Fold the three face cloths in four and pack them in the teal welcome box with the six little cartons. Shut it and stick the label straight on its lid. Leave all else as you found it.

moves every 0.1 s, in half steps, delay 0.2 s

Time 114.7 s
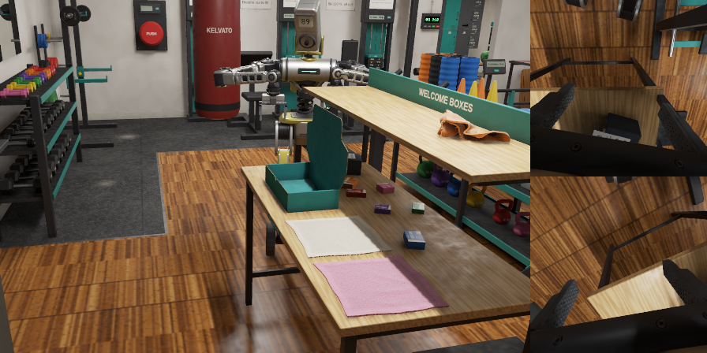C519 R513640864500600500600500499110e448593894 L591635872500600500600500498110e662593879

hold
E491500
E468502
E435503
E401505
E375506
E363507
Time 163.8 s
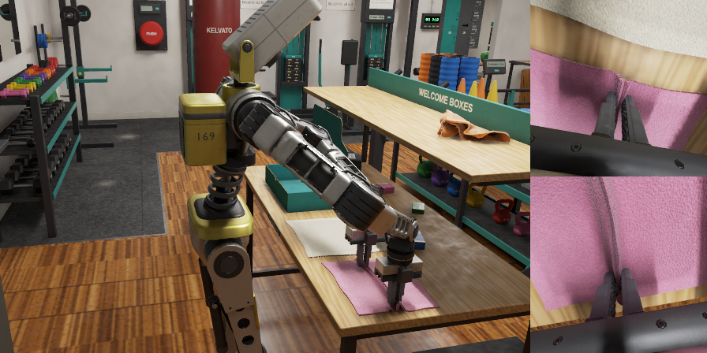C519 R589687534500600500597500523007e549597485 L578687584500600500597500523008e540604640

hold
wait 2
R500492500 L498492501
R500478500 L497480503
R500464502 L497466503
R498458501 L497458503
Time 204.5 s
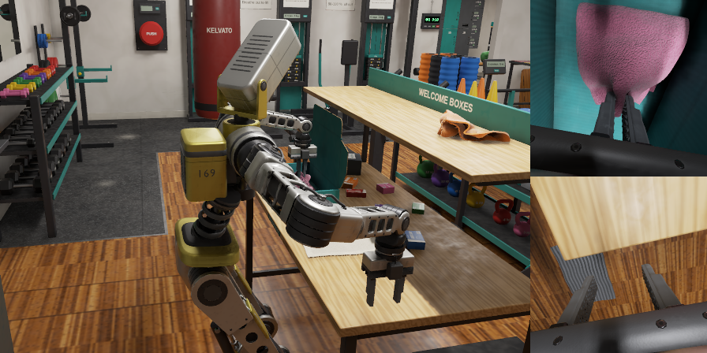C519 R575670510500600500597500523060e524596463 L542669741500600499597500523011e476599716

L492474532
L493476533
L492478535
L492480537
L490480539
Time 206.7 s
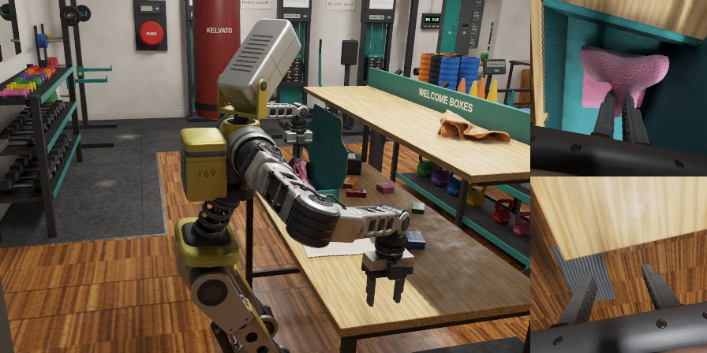C519 R575671510500600500597500523060e524596463 L538660755500600500597500523011e478598716

L504520476
L504520479
L503518485
L503514488
hold
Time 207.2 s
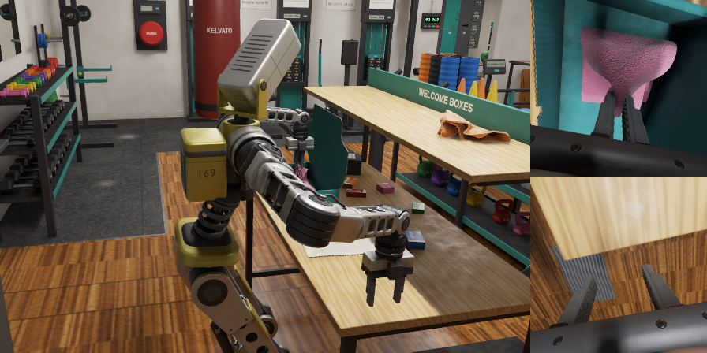C519 R575671510500600500597500523060e524596463 L539665748500600499597500523011e476599716

hold
hold
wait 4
L502498493
L503494485
L505492481
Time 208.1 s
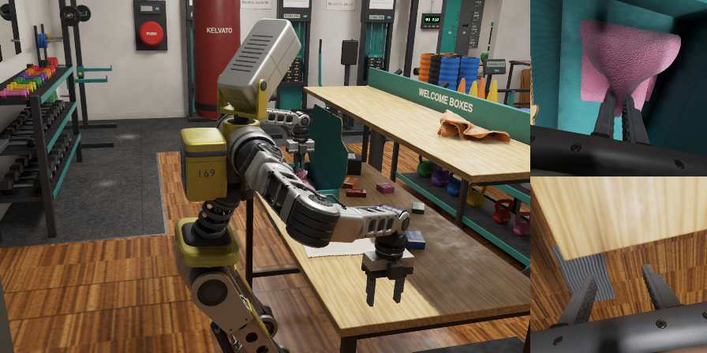C519 R575671510500600500597500523060e524596463 L540667747500600499597500523011e476599716

L505494481
L505498483
L503500488500500500540
L503500490500500500540
L502498493500500500540
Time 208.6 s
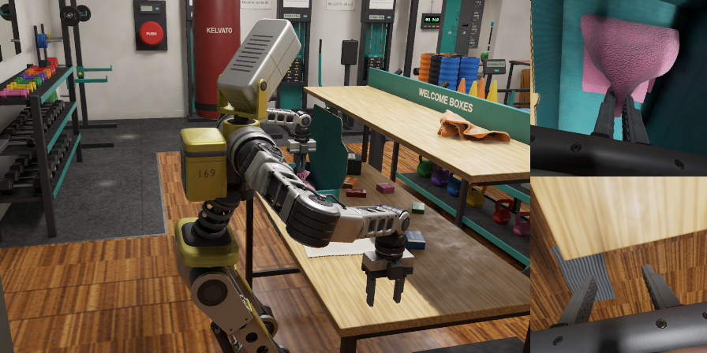C519 R575671510500600500597500523060e524596463 L541665742500600499597500523011e474599716

L502494496500500500540
L500492497500500500538
hold
L500498500
hold
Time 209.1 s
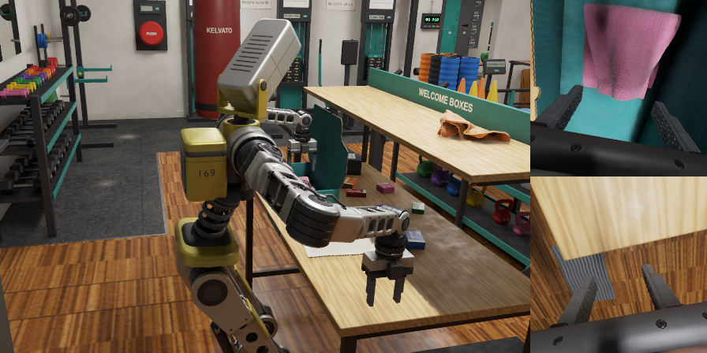C519 R575671510500600500597500523060e524596463 L541664740500600500597500523090e474599716

hold
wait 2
L497500505500492500497
L493500511500482500500
L490500516500472500495
L488502517500468500490
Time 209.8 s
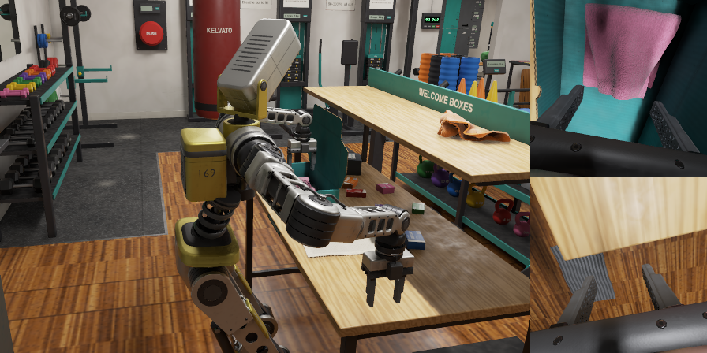C519 R575671510500600500597500523060e524596463 L541664741500600500597500525087e474598716

L489502519500466500500
L491500517500464500495
L491500517500464500500
L491502517500466500495
L492502519500466500500
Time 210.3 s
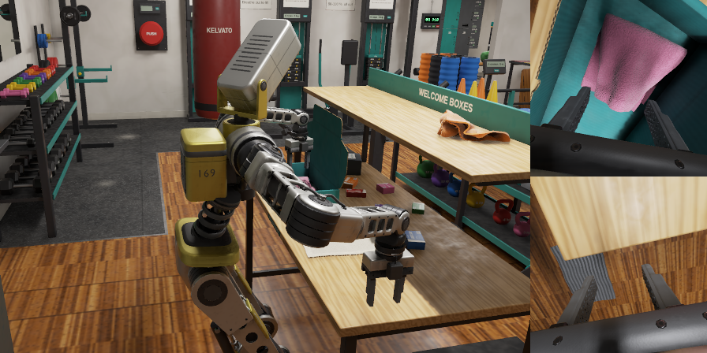C519 R575671510500600500597500523060e524596463 L539664745500600499585500552072e473598716

L492502519501466502495
L491502517501464502500
L492502516500464500497
L494502518500466500500
L495502517500466500500
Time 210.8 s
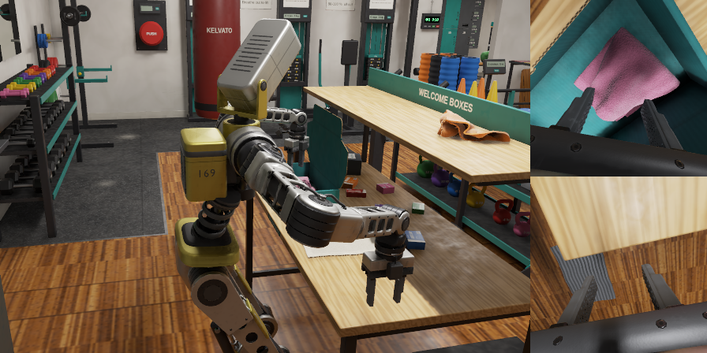C519 R575671510500600500597500523060e524596463 L536665750500600500564500577062e474599716

L495504517500466500500
L495504517500466500497
L495506517500466500500
L495506517500464500500
L495506517500464500500
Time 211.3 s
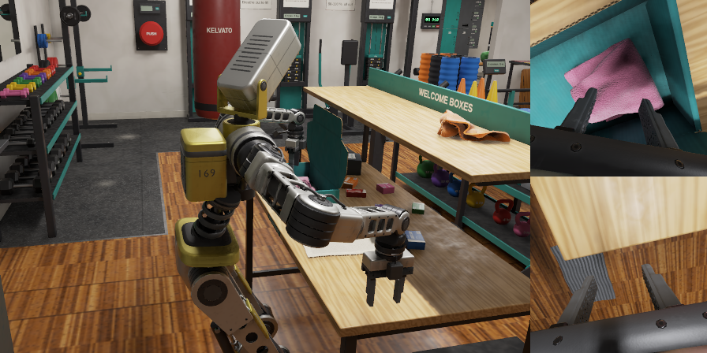C519 R575671510500600500597500523060e524596463 L535665755500600499537501593056e475599716

L495508517502466499496
L497510515502466499500
L497510515500466500500
L497510515498466501500
L497510515501466502500
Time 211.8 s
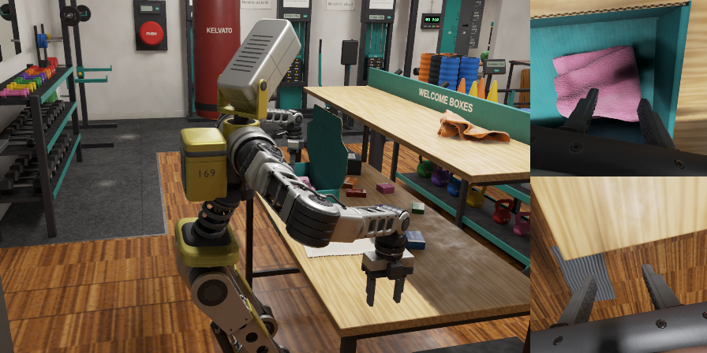C519 R574671510500600500597500523060e524596463 L533667759501600500505500600052e477601716

L497508512501472502500
L499506508500482500497
L501502504500492500497
hold
L500500500
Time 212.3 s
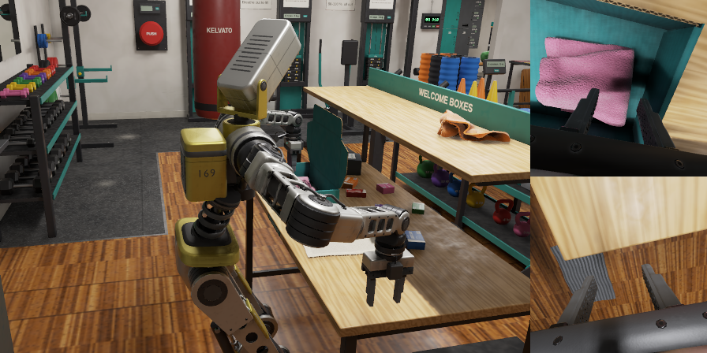C519 R575671510500600500597500523060e524596463 L533670762500600500478500598049e480602715

hold
hold
hold
L502514503500496500500
L507530505500492500500
L509542505500488500500e527512496
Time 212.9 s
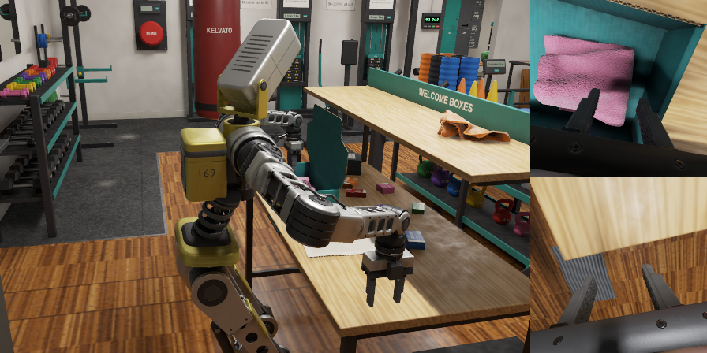C519 R575671510500600500597500523060e524596463 L533670763500600500477500597049e480602715

L509546505500486500500
L507538505502490499500
L502530503500494500500
L498522501
L500518500
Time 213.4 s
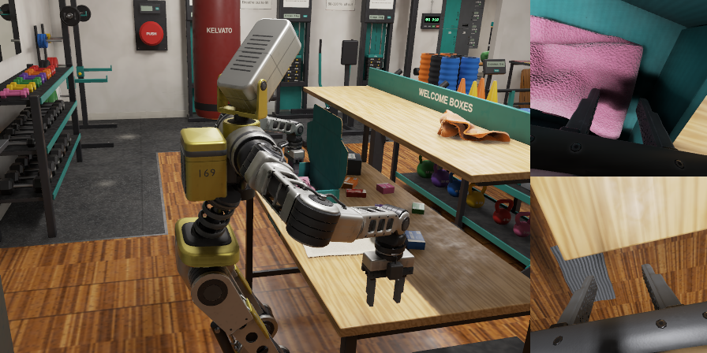C519 R575671510500600500597500523060e524596463 L535681764500600500468500595049e486606714

L502514499
L500512500
L500508500
L500506500
hold
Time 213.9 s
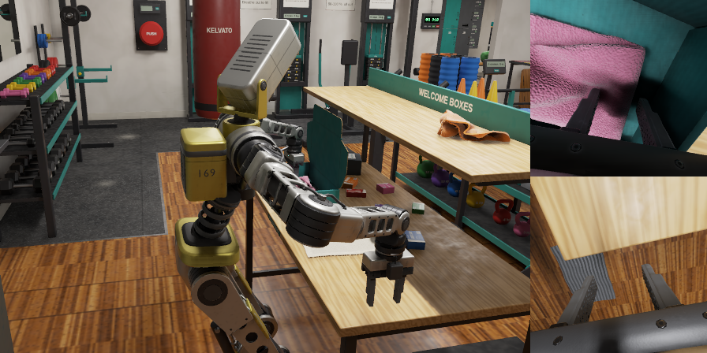C519 R574671510500600500597500523060e524596463 L535684764500600499467501594049e488608713

hold
hold
L500504500500500500492
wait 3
L500504503503500500494
hold
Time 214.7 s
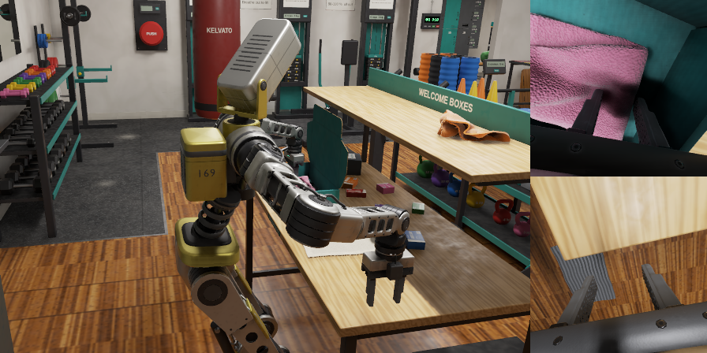C519 R574671510500600500597500523060e524596463 L535684764500600499467501594041e488608713

hold
hold
L498504501501500502493
hold
hold
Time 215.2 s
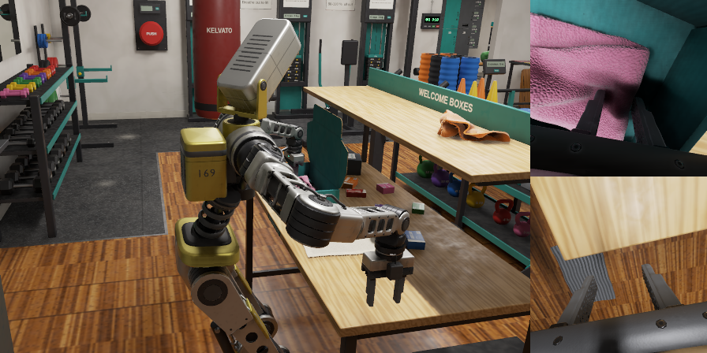C519 R574671510500600500597500523060e524596463 L535684764501600499467501594036e488608713

hold
L498506501500500500494
hold
hold
hold
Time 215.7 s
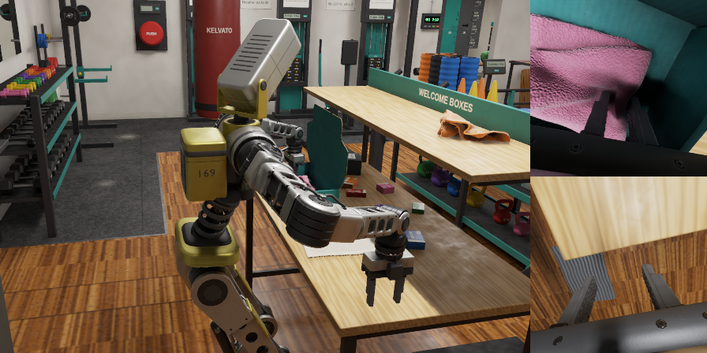C519 R574671510500600500597500523060e524596463 L535684764501600499467501594024e488608713

L498506501501500502493
hold
hold
hold
L497504502501500502493
hold
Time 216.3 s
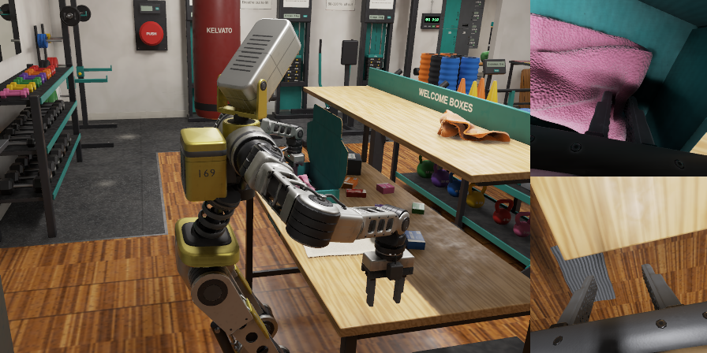C519 R574671510500600500597500523060e524596463 L535684764501600500467501594019e488608713

hold
hold
L497506502500500500493
hold
hold
hold
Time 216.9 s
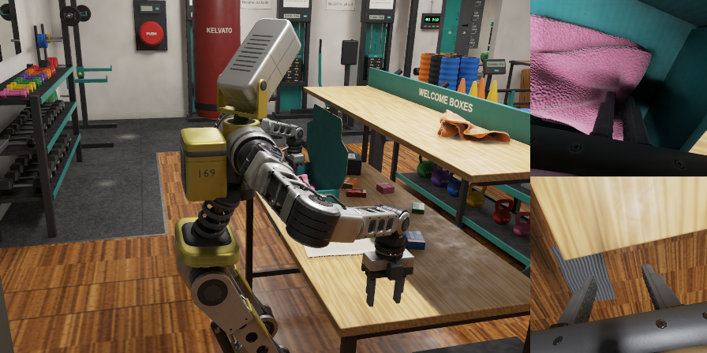C519 R574671510500600500597500523060e524596463 L535684764501600500467501594012e488608713

L497506502501500502494
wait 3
L499492498
L499476493500502503500
L502458486
L503448482500504500500
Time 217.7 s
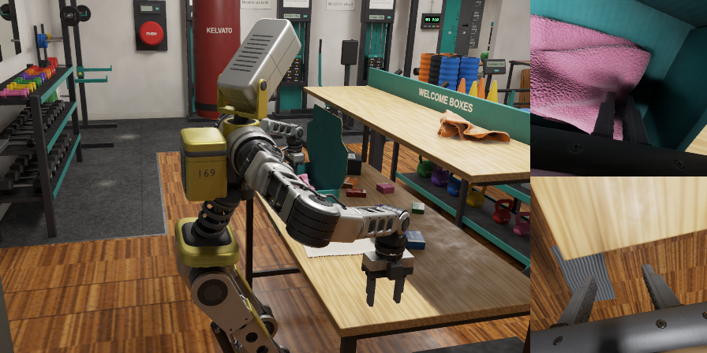C519 R575671510500600500597500523060e524596463 L535682763500600500467500594011e487608714

R499500498 L505444478
L504446473500504500500
L506450469500504500500
R501500502 L505454468500504500500
L508454465498504501500
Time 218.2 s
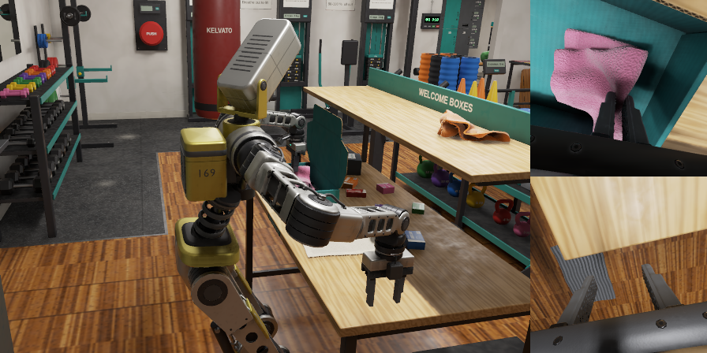C519 R574670510500600500597500523060e524595463 L536669758500600500470500595010e480602715

L509456460497504500500
L509458457499504498500
L509460454500504500500
L509464454
L511468453500504500500
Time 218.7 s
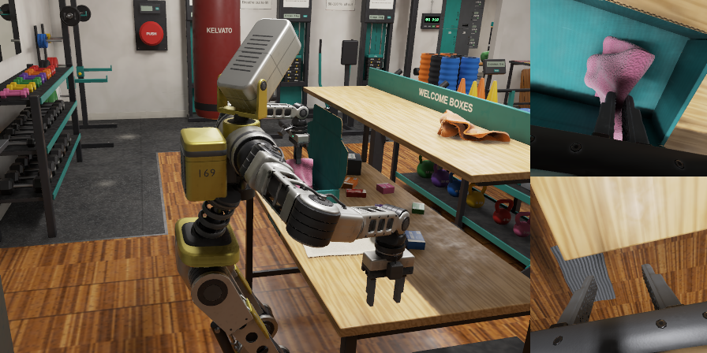C519 R575670510500600500597500523060e524596463 L538657747500600500473500596010e474598716

L510470451
L510472448
L512476447498502501500
L512480447
L511486456
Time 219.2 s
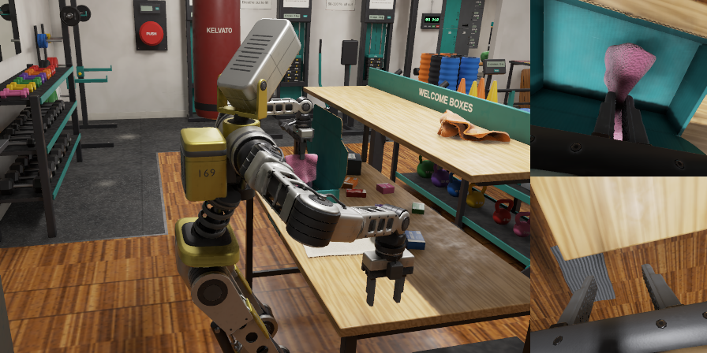C519 R575670510500600500597500523060e524596463 L541649734500600501475499597010e471596716

L506490469499502498500
L503496485
hold
hold
L500500500
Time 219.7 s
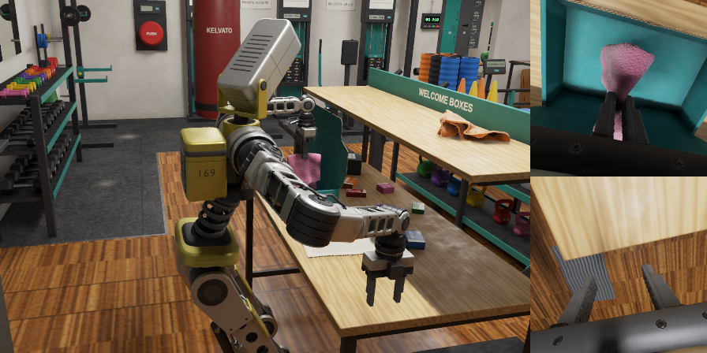C519 R575670510500600500597500523060e524596463 L543646726500600500477500597010e471596716

hold
hold
hold
hold
hold
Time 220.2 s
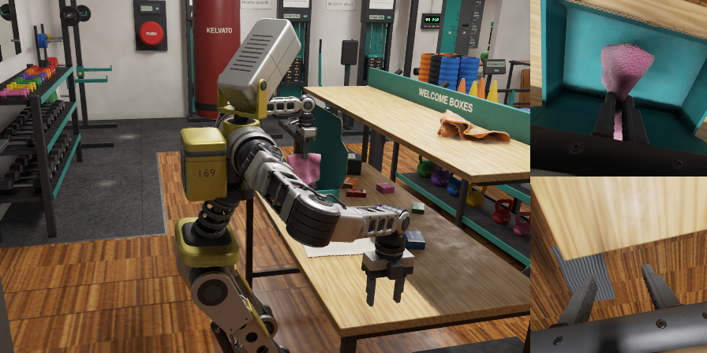C519 R575670510500600500597500523060e524596463 L543646726500600500477500597010e471596716

hold
hold
hold
hold
L502508493
L504518489
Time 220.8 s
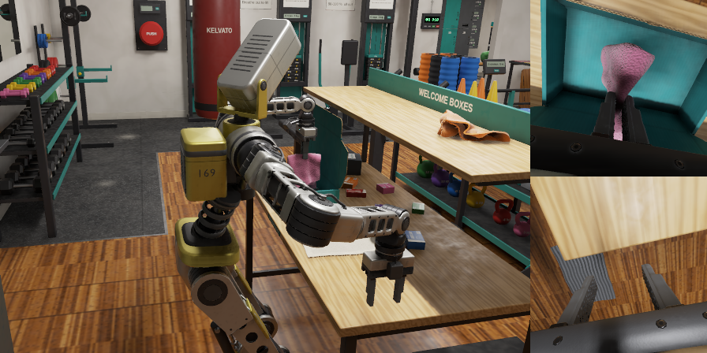C519 R575670510500600500597500523060e524596463 L543646726500600500477500597010e471596716

L506526488
L504528489
L502530493
L500530500
L499530511
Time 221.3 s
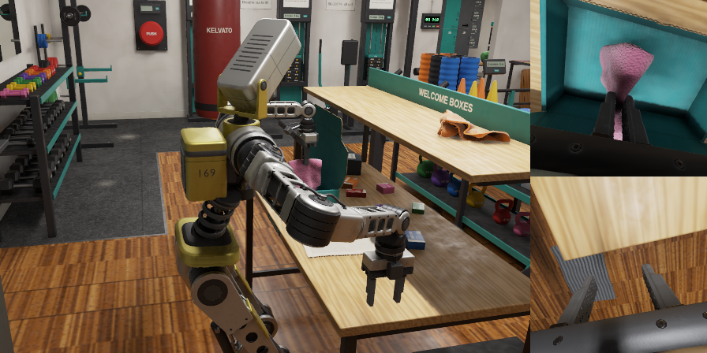C519 R575670510500600500597500523060e524596463 L544652723500600500477500597010e472597716

L495530519
L492528529
L492526535
L490526539
L490526542
